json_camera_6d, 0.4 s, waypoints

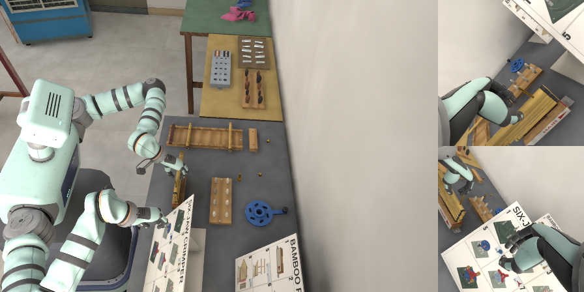R -195 231 859, -5 62 78, 97 -14 17, 19, tips 12 24 104, 18 55 105, 3 56 105. L -155 110 1076, -1 60 80, -100 -4 2, 19, tips 13 -23 105, 18 -55 105, 3 -55 105. Base. Camera 1063, 5 -62 -78
{"right": {"position": [-0.195, 0.231, 0.859], "rotation": [-0.221, -0.769, 0.600, 0.974, -0.145, 0.173], "gripper": 0.019, "thumb": [0.012, 0.024, 0.104], "index": [0.018, 0.055, 0.105], "middle": [0.003, 0.056, 0.105]}, "left": {"position": [-0.155, 0.110, 1.076], "rotation": [-0.045, 0.798, -0.602, -0.999, -0.044, 0.016], "gripper": 0.019, "thumb": [0.013, -0.023, 0.105], "index": [0.018, -0.055, 0.105], "middle": [0.003, -0.055, 0.105]}, "base": [0.000, 0.000, 0.000]}

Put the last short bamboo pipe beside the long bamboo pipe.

{"right": {"position": [-0.195, 0.231, 0.859], "rotation": [-0.220, -0.769, 0.601, 0.974, -0.145, 0.172], "gripper": 0.019, "thumb": [0.012, 0.024, 0.104], "index": [0.018, 0.055, 0.105], "middle": [0.003, 0.055, 0.105]}, "left": {"position": [-0.124, 0.049, 1.063], "rotation": [-0.045, 0.798, -0.601, -0.999, -0.044, 0.016], "gripper": 0.019, "thumb": [0.013, -0.023, 0.105], "index": [0.017, -0.055, 0.105], "middle": [0.003, -0.055, 0.105]}, "base": [0.000, 0.000, 0.000]}
